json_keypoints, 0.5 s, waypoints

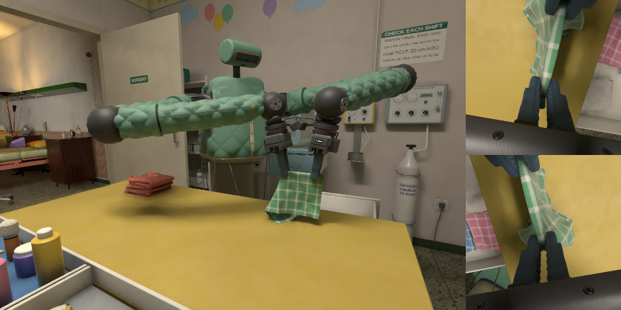R 660 12 972, 15 16 -98, 74 -67 0, 9. L 719 79 972, -11 -12 -99, -74 67 0, 10. Base. Camera 1330 -297 1143, -97 20 -16, 21 98 -2
{"right": {"points": [642.3, -7.8, 1088.8, 649.3, 21.2, 971.7, 670.5, 1.8, 971.7]}, "left": {"points": [731.5, 93.3, 1089.9, 707.8, 88.6, 971.4, 729.8, 68.5, 971.6]}, "base": [0.0, 0.0, 0.000]}

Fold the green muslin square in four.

{"right": {"points": [640.8, 1.0, 1093.4, 649.5, 29.1, 976.5, 667.4, 12.8, 976.4]}, "left": {"points": [732.2, 104.3, 1094.9, 710.2, 98.6, 976.4, 729.1, 81.5, 976.4]}}
